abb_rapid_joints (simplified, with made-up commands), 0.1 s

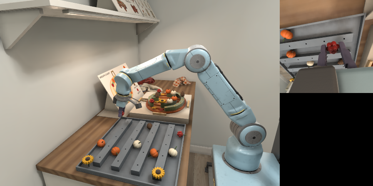R joints -13 31 -9 83 -13 64 -17, 650 73 962, 20 0 -98, 5 -100 1, 30. Torso joints 408. Base. Camera 291 802 1363, 30 -89 -34, -95 -31 -4
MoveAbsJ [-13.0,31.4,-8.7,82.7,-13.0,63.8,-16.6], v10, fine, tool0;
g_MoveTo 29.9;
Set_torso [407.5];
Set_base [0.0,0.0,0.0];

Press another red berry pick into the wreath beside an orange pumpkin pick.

MoveAbsJ [-9.9,27.0,-10.5,84.6,-13.8,67.0,-17.5], v400, fine, tool0;
g_MoveTo 0.2;
Set_base [0.0,-0.2,0.0];
